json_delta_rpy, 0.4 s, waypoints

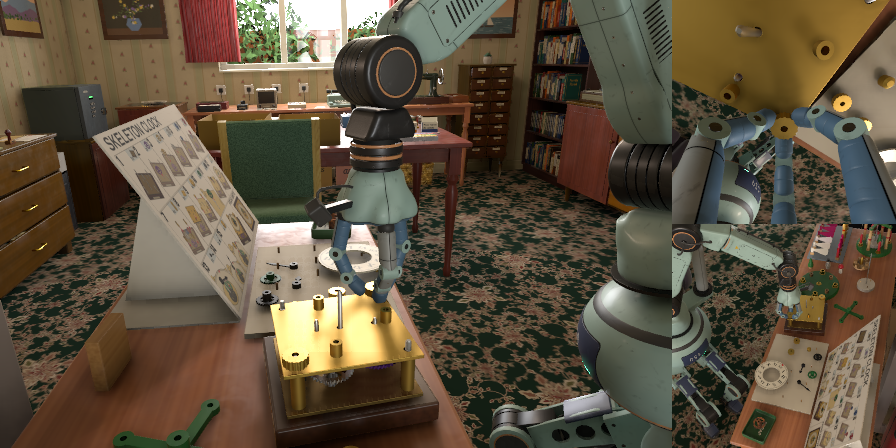R 334 302 93, 0 1 -100, 53 -85 -1, 19, tips 0 -17 146, 16 8 147, -15 9 146. Base. Camera 200 816 360, 32 -89 -33, -94 -33 -2

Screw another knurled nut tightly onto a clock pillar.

{"arm": {"position": {"x": -0.1, "y": 0.0, "z": 0.0}, "rotation": {"roll": 0.0, "pitch": 0.3, "yaw": -52.3}, "grip": 0.03, "thumb": {"thumb_x": 0.0, "thumb_y": 11.6, "thumb_z": -5.3}, "index": {"index_x": -14.8, "index_y": -6.7, "index_z": -8.2}, "middle": {"middle_x": 14.0, "middle_y": -8.0, "middle_z": -8.0}}}
